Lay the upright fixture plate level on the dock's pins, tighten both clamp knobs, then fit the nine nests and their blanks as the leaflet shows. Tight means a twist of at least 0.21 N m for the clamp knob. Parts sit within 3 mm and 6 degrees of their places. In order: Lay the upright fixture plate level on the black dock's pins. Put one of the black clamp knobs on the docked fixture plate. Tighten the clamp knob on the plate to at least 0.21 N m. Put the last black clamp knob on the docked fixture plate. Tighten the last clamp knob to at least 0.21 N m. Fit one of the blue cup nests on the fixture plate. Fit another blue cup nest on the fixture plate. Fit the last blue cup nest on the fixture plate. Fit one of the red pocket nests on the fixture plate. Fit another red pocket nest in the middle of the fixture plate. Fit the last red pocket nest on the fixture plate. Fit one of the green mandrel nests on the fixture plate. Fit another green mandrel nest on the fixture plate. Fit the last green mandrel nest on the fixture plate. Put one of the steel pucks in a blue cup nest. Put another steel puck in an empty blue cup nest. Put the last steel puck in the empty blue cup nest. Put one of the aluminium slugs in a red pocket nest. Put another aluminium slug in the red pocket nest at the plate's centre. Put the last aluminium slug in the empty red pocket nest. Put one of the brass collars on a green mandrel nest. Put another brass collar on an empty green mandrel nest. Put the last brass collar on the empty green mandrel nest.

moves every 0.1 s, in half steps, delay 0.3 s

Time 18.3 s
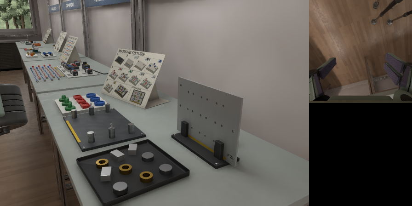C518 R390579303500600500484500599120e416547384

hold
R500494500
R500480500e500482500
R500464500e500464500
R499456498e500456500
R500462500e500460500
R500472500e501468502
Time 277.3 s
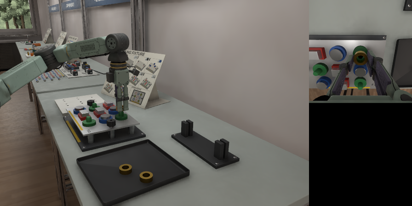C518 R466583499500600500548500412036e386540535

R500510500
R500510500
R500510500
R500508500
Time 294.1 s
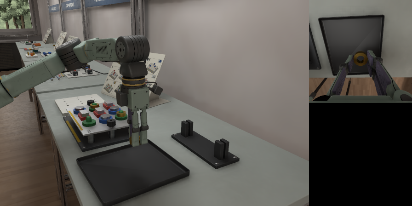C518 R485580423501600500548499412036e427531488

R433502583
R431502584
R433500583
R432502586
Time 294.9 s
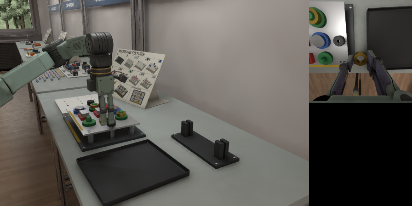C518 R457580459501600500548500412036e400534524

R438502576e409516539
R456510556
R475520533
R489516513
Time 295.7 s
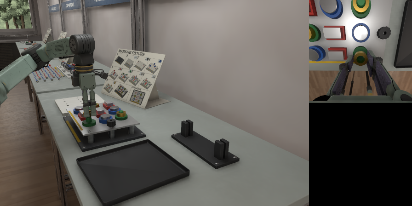C518 R437583483500600500548500412036e370540540

hold
R500502500
R500506500
R500508500
R500508500
R500510500
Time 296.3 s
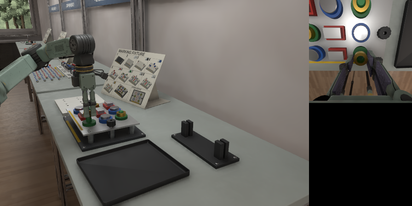C518 R437583483500600500548500412036e370540540

R500510500
R500510500
R500508500
R500508500
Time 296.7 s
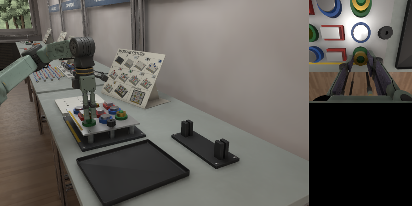C518 R437585483500600500548500412036e370541541

R500510500
R500510500
R500508500
R500506500
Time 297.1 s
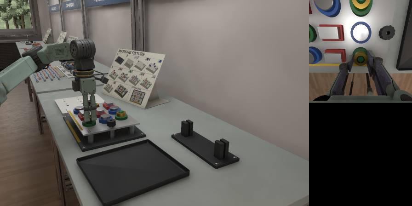C518 R437587483500600500548500412036e370542541

hold
hold
R500502500500500500515
R500502500500500500511
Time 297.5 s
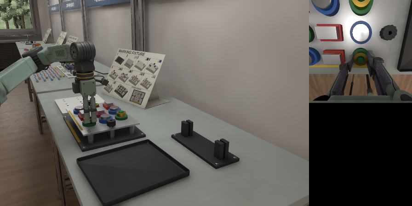C518 R437589483500600500548500412036e370542541

hold
hold
R500488500
R501466502
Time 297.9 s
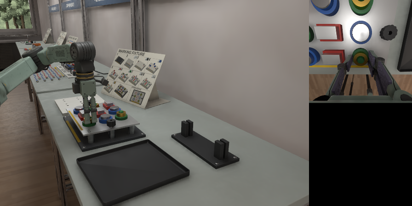C518 R437589483500600500548500412046e370543541

R504444514500500500540
R510428533500500500540
R517424553500500500540
R518432563501500502538
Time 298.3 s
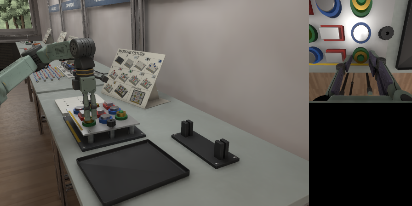C518 R438584483500600500547500412047e370541541

R516450555
R512468537500500500500
R507484519
hold
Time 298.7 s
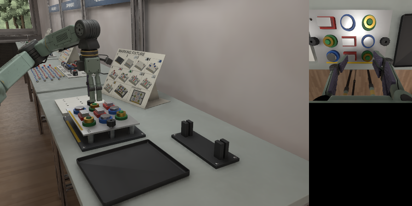C518 R441568496499600500548500412077e367535539

hold
hold
R500500500
hold
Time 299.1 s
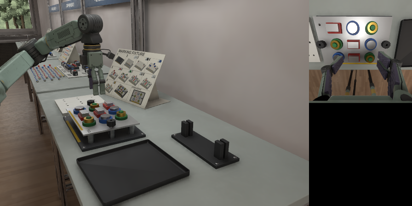C518 R442566498500600500547500412090e367535539

hold
hold
hold
hold
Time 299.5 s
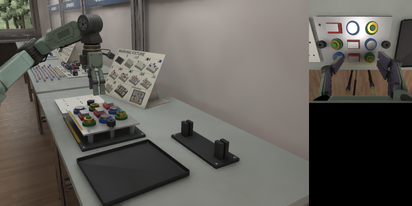C518 R442566498500600500548500412090e367535539

hold
hold
hold
hold
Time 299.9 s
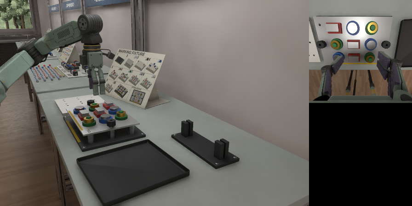C518 R442566498500600500548500412090e367535539

done
